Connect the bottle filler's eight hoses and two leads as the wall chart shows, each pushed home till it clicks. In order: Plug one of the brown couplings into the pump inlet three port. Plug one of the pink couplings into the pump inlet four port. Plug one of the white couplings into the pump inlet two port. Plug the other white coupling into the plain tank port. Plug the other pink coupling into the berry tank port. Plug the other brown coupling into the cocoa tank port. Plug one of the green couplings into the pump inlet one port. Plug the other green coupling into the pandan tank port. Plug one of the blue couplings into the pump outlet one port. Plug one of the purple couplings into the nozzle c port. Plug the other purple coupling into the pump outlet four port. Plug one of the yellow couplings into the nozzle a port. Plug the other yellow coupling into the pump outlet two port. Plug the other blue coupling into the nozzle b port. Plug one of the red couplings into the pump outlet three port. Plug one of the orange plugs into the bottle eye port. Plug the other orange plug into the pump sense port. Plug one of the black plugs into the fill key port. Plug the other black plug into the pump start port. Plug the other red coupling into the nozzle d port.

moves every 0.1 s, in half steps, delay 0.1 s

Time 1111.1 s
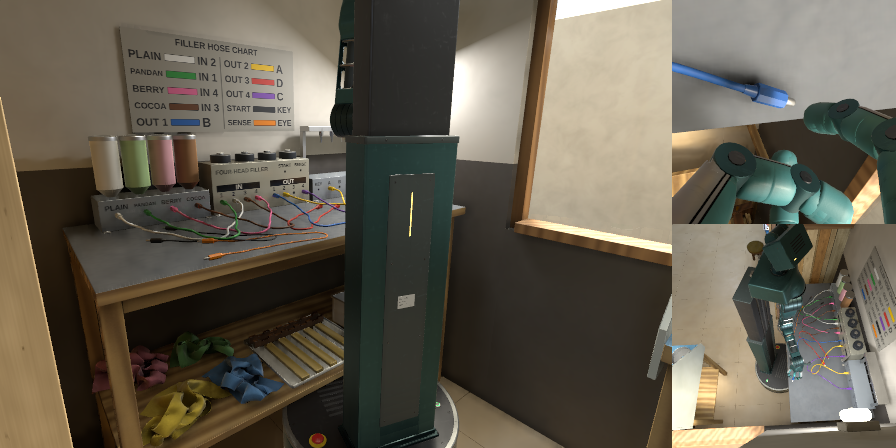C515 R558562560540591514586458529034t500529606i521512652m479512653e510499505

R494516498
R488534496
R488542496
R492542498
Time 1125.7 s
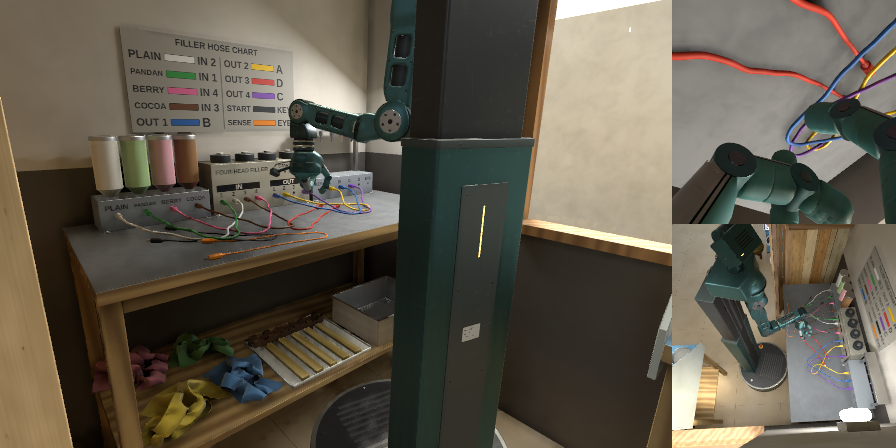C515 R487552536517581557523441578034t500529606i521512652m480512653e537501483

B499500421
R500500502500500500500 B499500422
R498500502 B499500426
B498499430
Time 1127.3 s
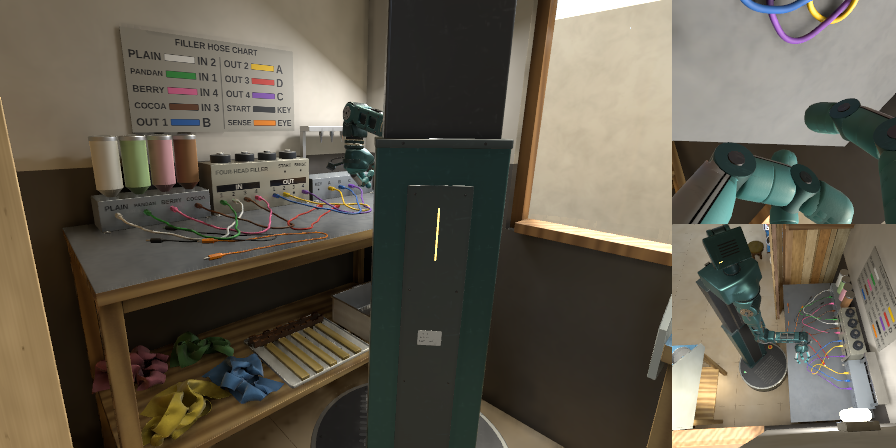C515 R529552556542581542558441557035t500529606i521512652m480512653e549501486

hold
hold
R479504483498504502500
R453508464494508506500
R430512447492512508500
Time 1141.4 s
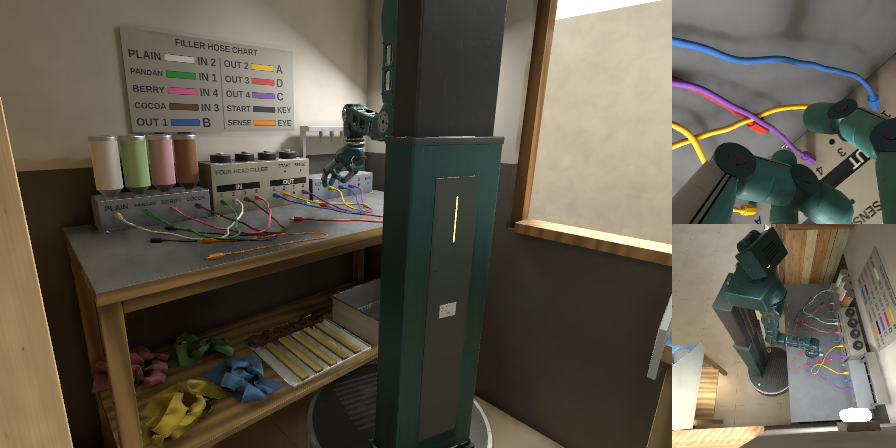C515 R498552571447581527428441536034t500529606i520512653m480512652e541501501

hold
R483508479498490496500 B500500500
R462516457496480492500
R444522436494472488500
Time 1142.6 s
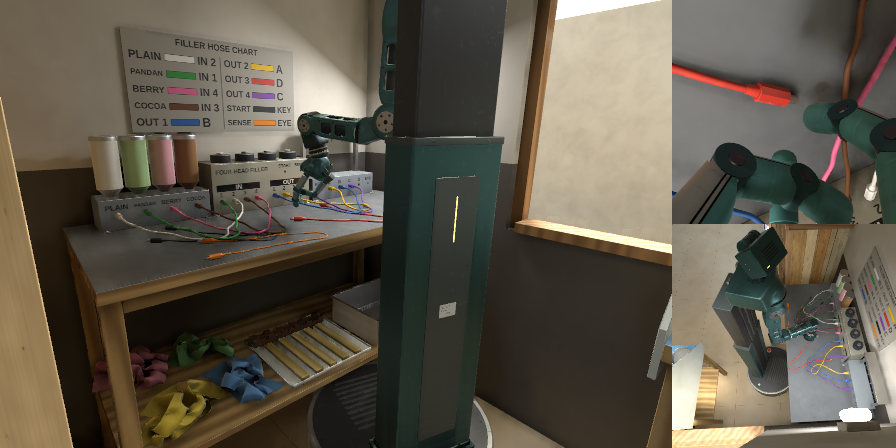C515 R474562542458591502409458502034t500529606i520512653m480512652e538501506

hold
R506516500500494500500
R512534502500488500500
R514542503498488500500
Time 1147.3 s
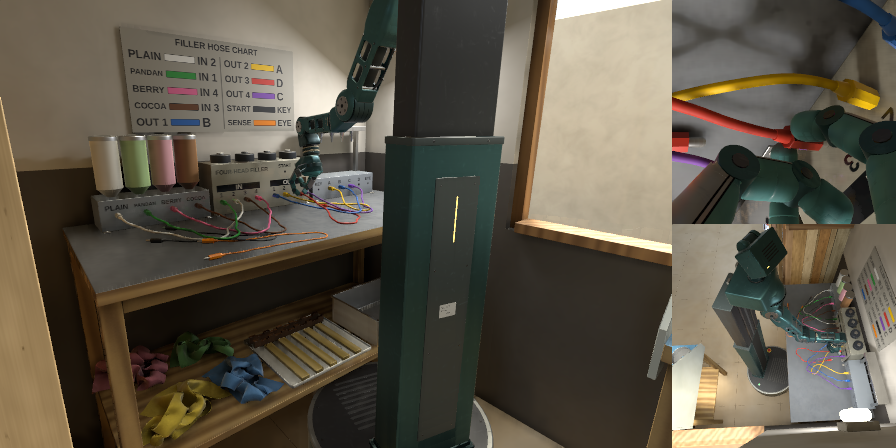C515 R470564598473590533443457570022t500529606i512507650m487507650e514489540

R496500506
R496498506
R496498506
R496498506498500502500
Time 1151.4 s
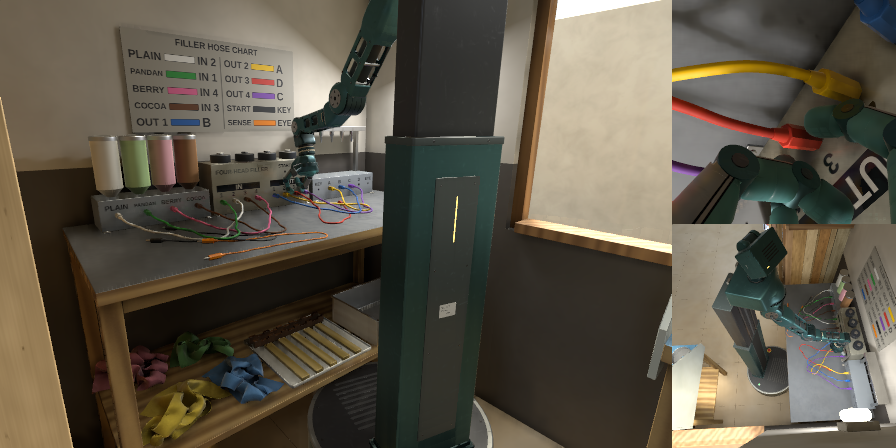C515 R466565603473591533443458571036t500529606i522512647m478513647e509484546

Ri499499504m502499504
Ri496498503m504498503
Ri497498502m503498502
hold
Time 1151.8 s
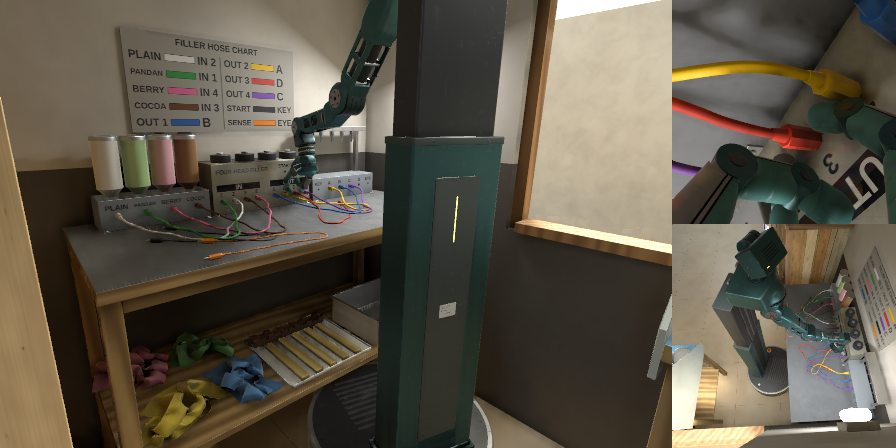C515 R466565603473591533443458570036t500529606i522513651m478513652e509484546

hold
hold
R506484488506502504500
R513466468514508511500
R516464437514520511500
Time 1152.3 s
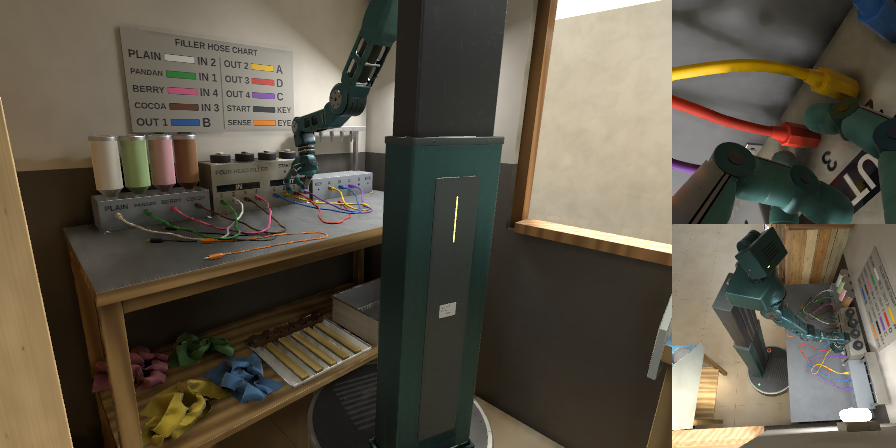C515 R466563602472590534444456570035t500529606i521512652m479512652e511486543

R517470411512534508500
R516478397510544504500
R512484392506548502500
R510488392504548502500
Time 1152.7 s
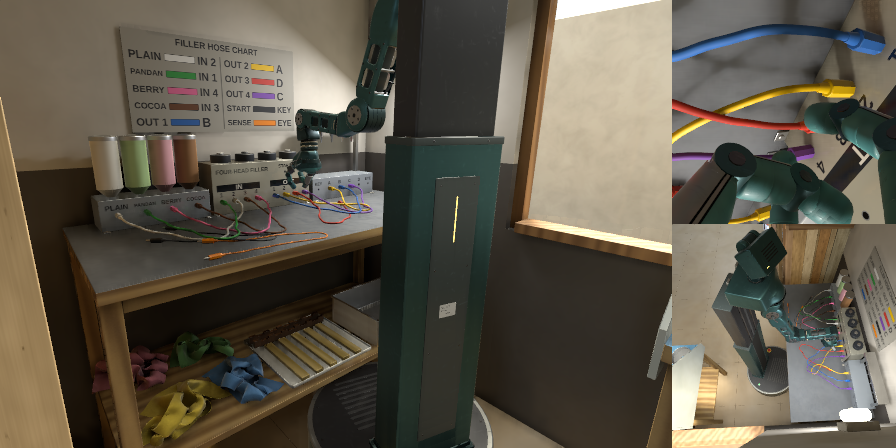C515 R470556585477584548464446576035t500529606i521512652m479512652e522497523

R510488394504548502500
R512488396504548502500
R512488404504546500500
R509490426504536500500
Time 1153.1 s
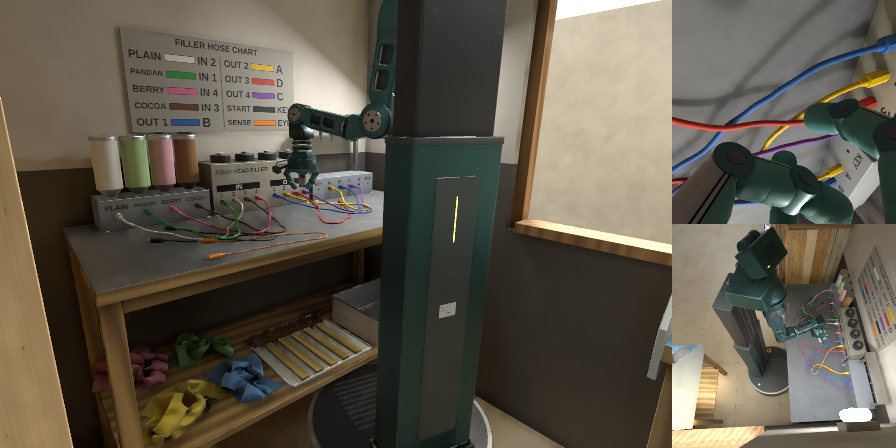C515 R473553562495582557493443582035t500529606i521512652m479512652e531500510

R506494448502524500500
R503498474500512500500
hold
hold
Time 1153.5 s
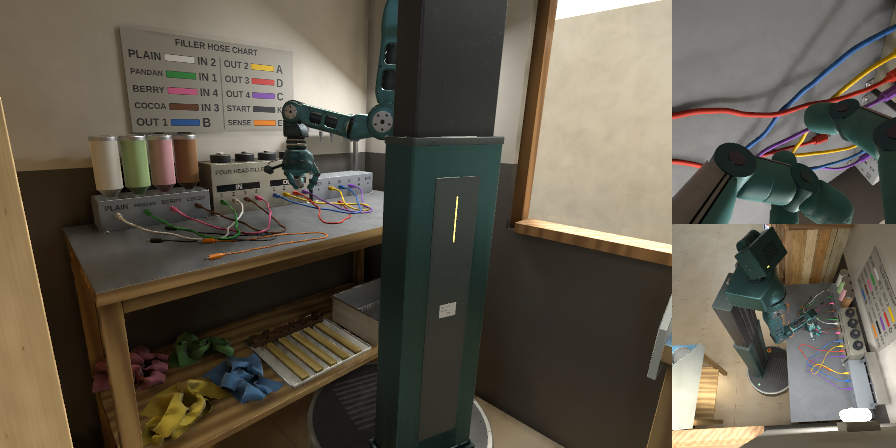C515 R474552550506581558509441580035t500529606i521512652m479512652e534501507

hold
B500500499
B498500492
B494500479
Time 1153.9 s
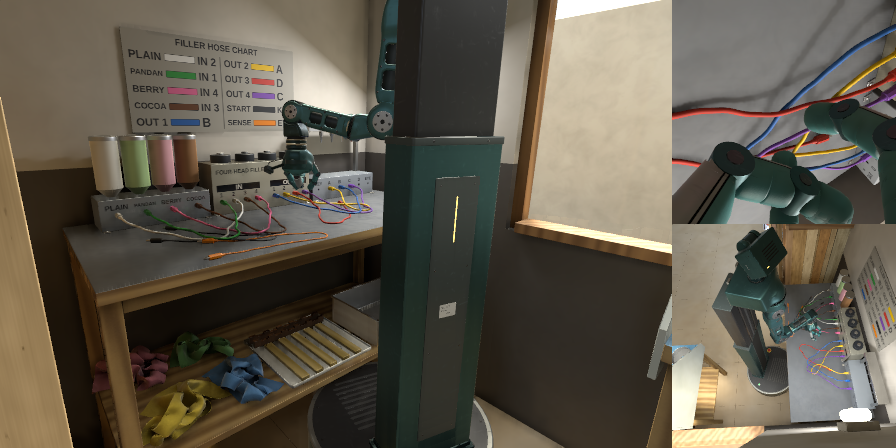C515 R475552550506581558509442581035t500529606i521512652m479512652e534501507

R502500500500502500500 B490500464
B486501451
B483501441
B480501433
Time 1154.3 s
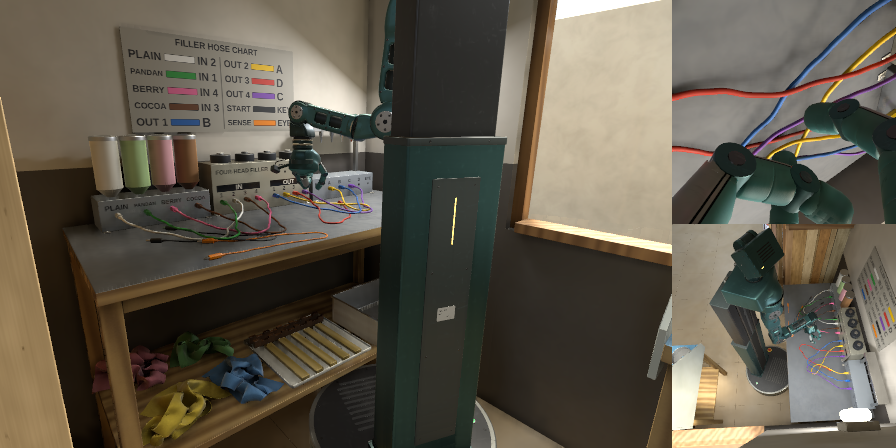C515 R483552554513581557518442579035t500529606i521512652m479512652e537501505

R500500500 B479501429
B479501427
B480501429
B481501434
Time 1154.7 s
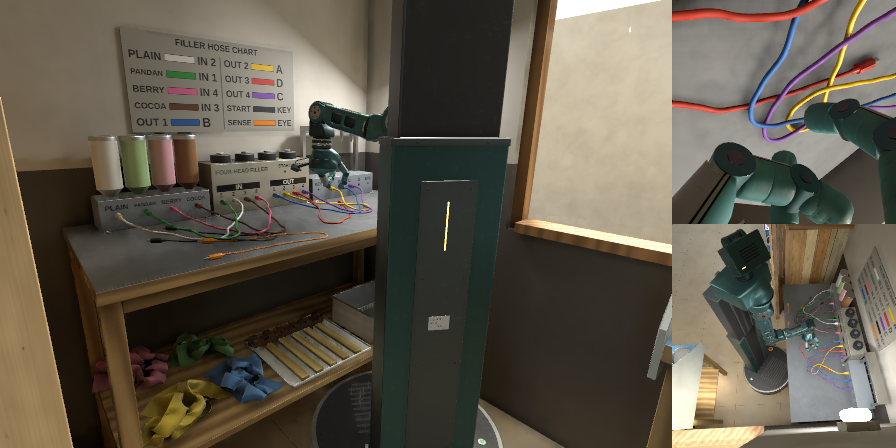C515 R501552557524581553534442574035t500529606i521512652m479512652e544501498

B484501442
B487501453
B490501466
B494500481
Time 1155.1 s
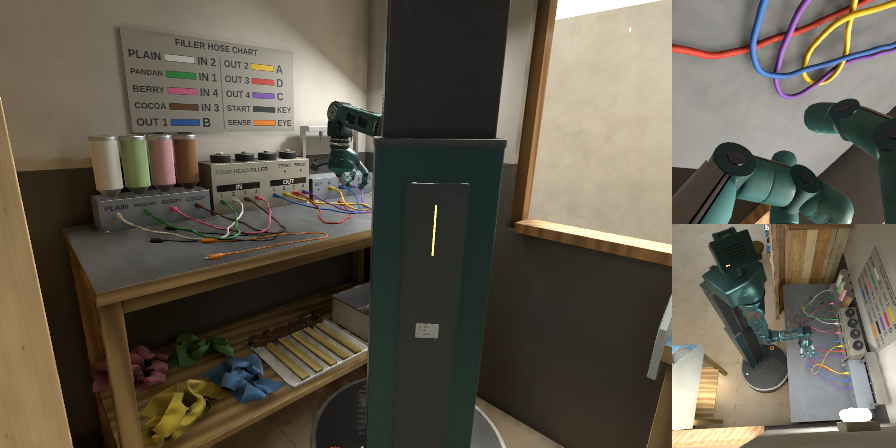C515 R517552557533581548547442566035t500529606i521512652m479512652e548501491

hold
R498500500
hold
hold
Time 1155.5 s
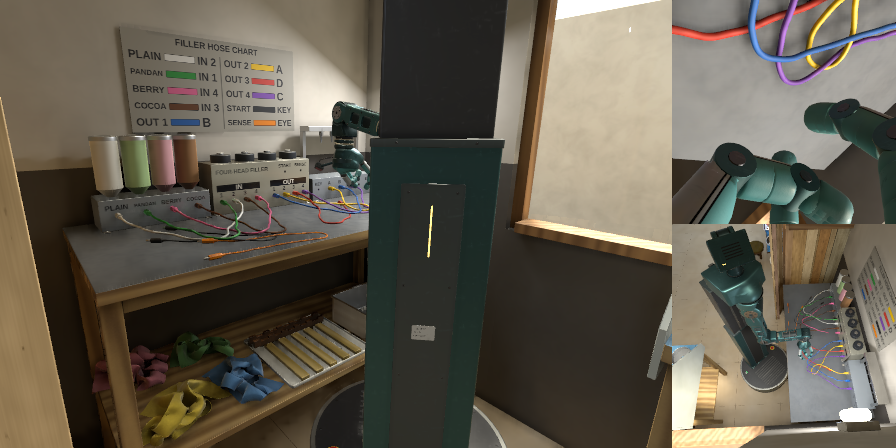C515 R519552557535581547549442565034t500529606i521512652m479512652e549501490

hold
hold
hold
hold
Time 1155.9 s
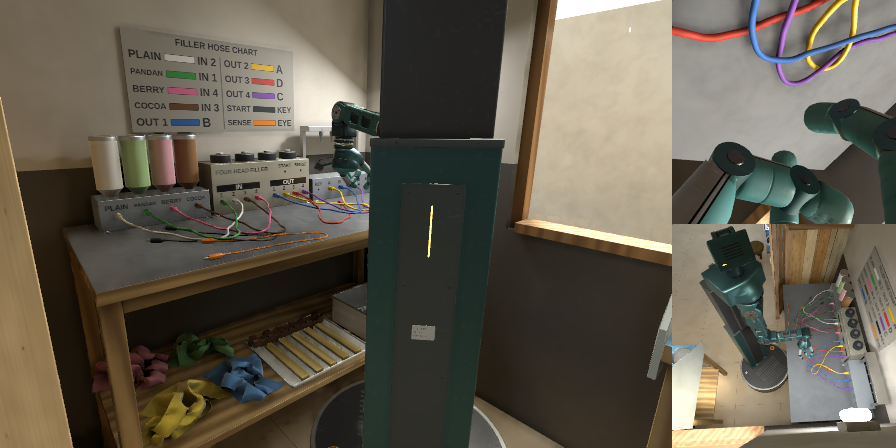C515 R519552557535581547549442565035t500529606i521512652m479512652e549501490

R491504476498484502500
R480508447494466504500
R471512423490448504500
R463516407488436506500
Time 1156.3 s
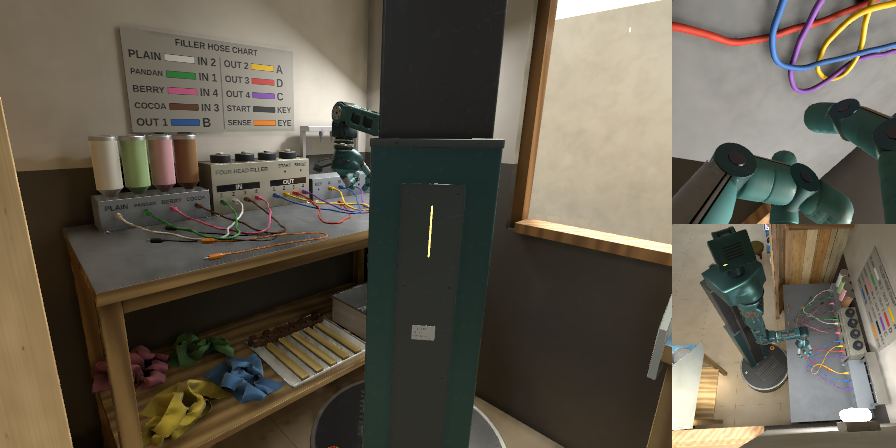C515 R517553551528583549541444572035t500529606i521512652m479512652e552501486

R460518400486432505500
R460518402484432501500
R460518404484430499500
R458518404484430499500
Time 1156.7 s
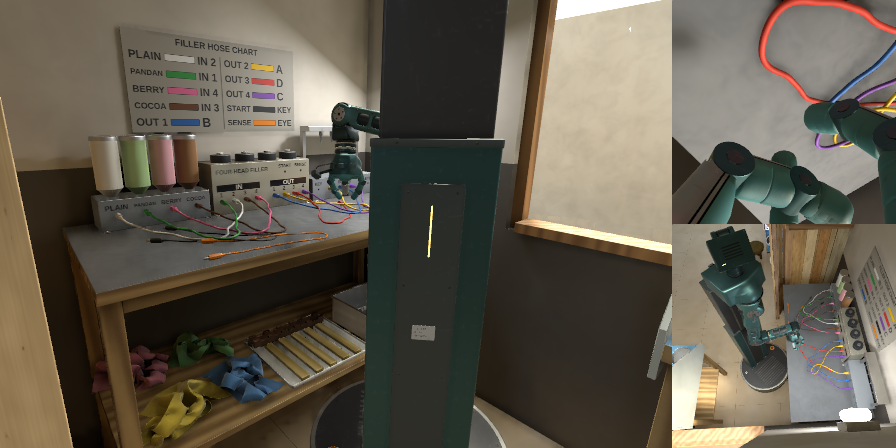C515 R508557530502588548502452588035t500529606i521512652m479512652e560500480

R457516406484432497500
R459516412486436495500
R467514431488448494500
R476510453492464496500
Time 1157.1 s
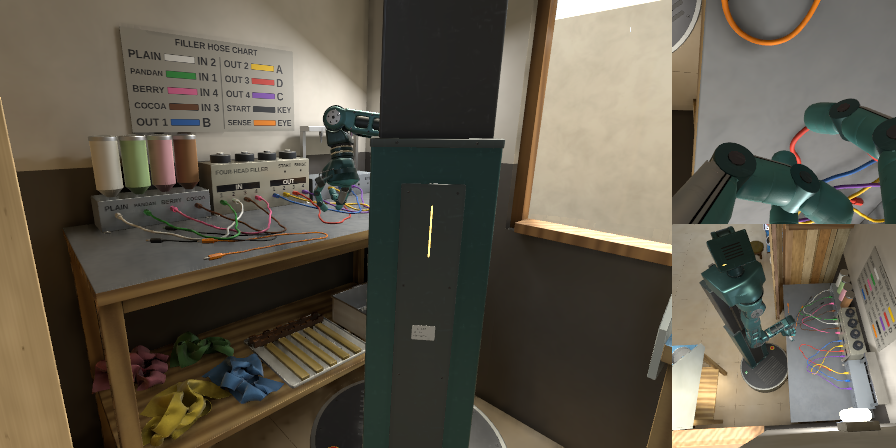C515 R498560510482592534457462582035t500529606i521512652m479512652e563500482

R487504475494482498500
hold
hold
R502500502500500500500
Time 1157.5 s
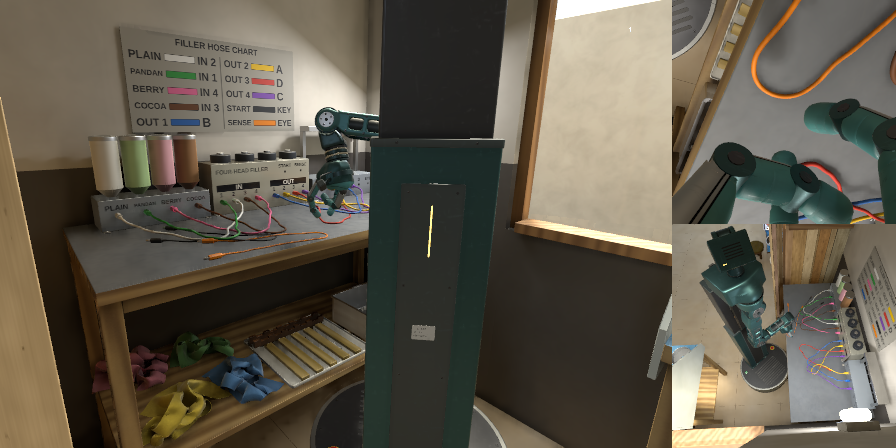C515 R495562503479594527442466574034t500529606i521512652m479512652e560500483

hold
R500502500
R498516500500496500500
R498532500500492500500
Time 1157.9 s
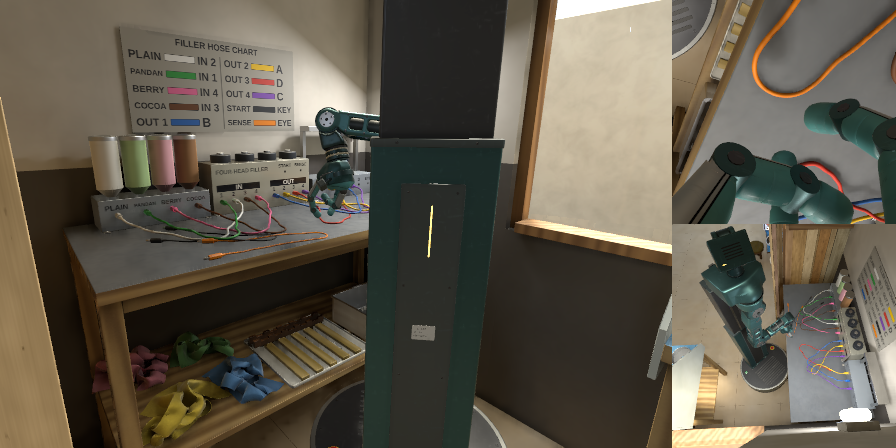C515 R495562503479594527442466574035t500529606i521512652m479512652e560500483

R500542502500494500500
R500542502500494500500
R500536500
R500526500
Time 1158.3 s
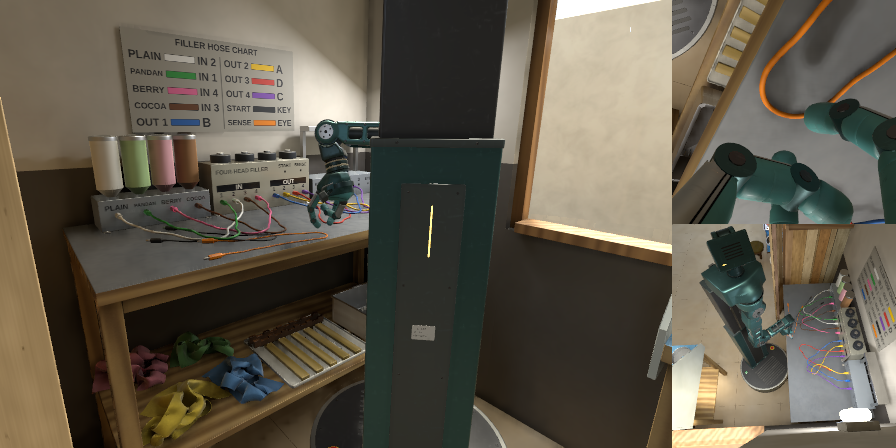C515 R495570503478594526439466571034t500529606i521512652m479512652e559501484

R500514500
hold
hold
hold
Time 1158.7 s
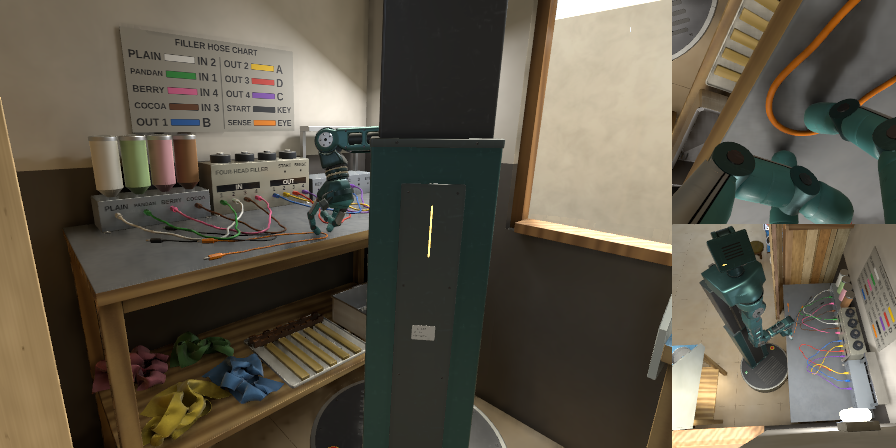C515 R495574503478594526438466571035t500529606i521512652m479512652e559501484

Ri485491498m515491498
Ri478487488m522487488
Ri477487486m523487486
Ri482490486m518490486
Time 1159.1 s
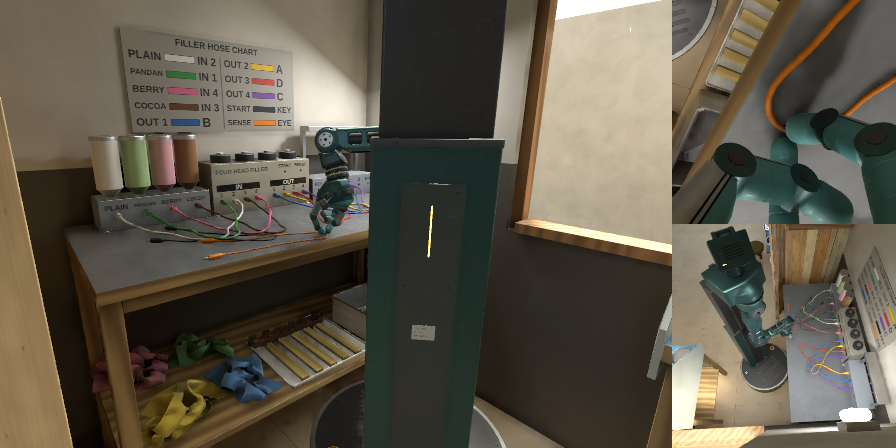C515 R495574503478594526438466571012t500529606i506504647m494504647e559501484

hold
hold
hold
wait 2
R512504510
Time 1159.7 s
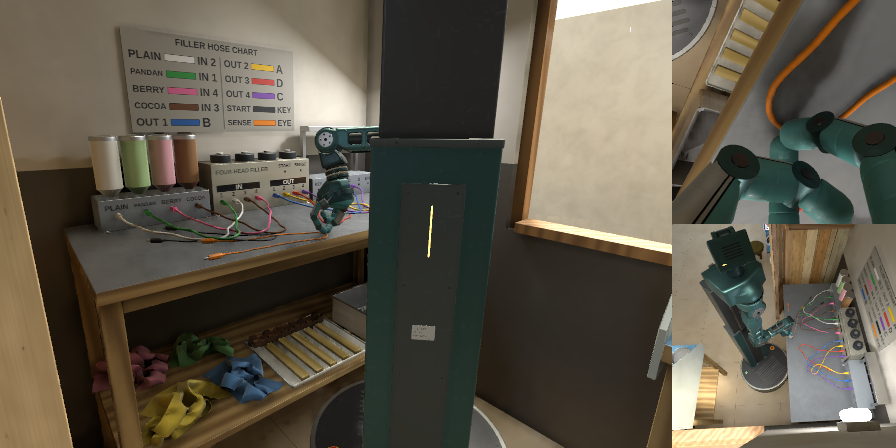C515 R495574503478594526438466571011t500529606i506503646m494503646e559501484

R525506523
R543504540500502500500
R556502552500504500500
R562500556502504500500
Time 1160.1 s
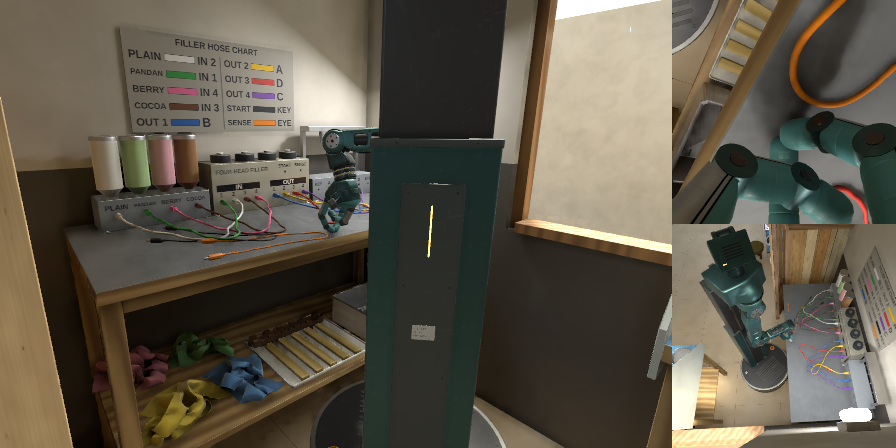C515 R501574510478594525439466572011t500529606i506503646m494503646e562500482

R562500556502504500500
R562500558
R562500558502504500500
R562500558
